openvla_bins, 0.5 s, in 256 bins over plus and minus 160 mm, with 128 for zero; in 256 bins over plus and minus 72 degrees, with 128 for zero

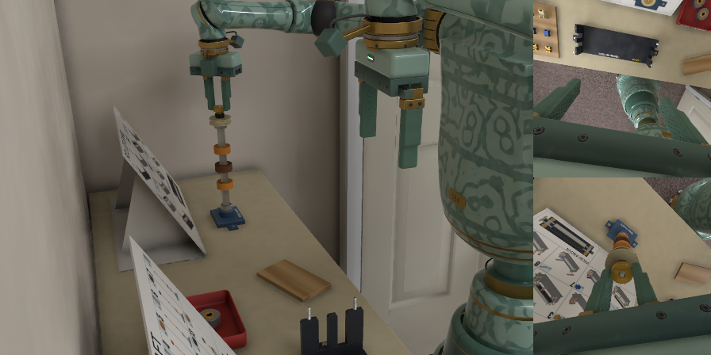R -111 -170 1438, 5 92 38, 93 10 -36, 28. L 150 -45 770, 3 93 38, -24 -36 90, 110. Base. Camera 671, -4 -93 -37

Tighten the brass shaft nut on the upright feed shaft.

128 127 128 128 134 131 38 128 128 128 128 128 128 255 128 128 128
